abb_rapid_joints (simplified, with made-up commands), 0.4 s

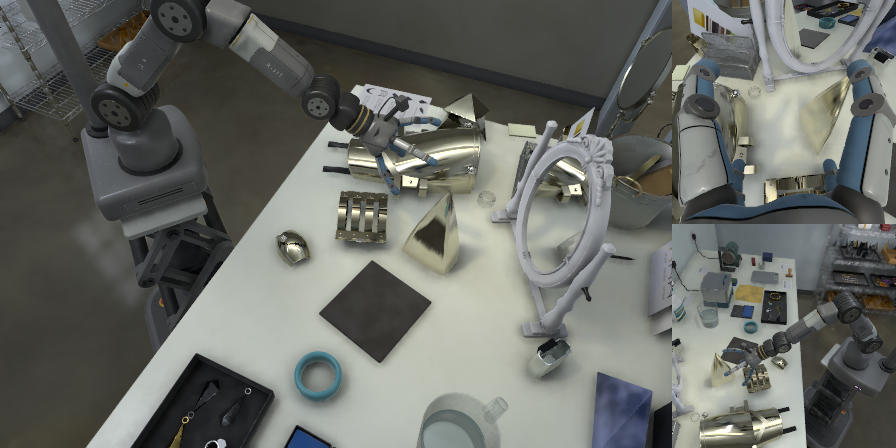R joints 36 35 96 -2 -8 138, 508 -357 207, 68 -49 -54, -72 -33 -61, 126, tips 0 -79 119, 79 0 120, 0 79 120, -79 0 120. Torso joints 306. Camera 66 -910 865, 26 56 -78, 90 -43 -1
MoveAbsJ [36.4,34.8,95.8,-2.2,-7.9,138.1], v10, fine, tool0;
g_MoveTo 126.1;
Set_thumb [0.0,-79.4,119.1];
Set_index [78.6,0.0,119.6];
Set_middle [0.0,78.6,119.6];
Set_ring [-78.7,0.0,119.5];
Set_torso [306.3];

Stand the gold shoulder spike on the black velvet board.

MoveAbsJ [36.7,36.2,95.1,-0.1,-9.5,135.7], v30, fine, tool0;
Set_thumb [0.0,-73.4,123.1];
Set_index [74.6,0.0,122.6];
Set_middle [0.0,74.6,122.6];
Set_ring [-74.7,0.0,122.5];
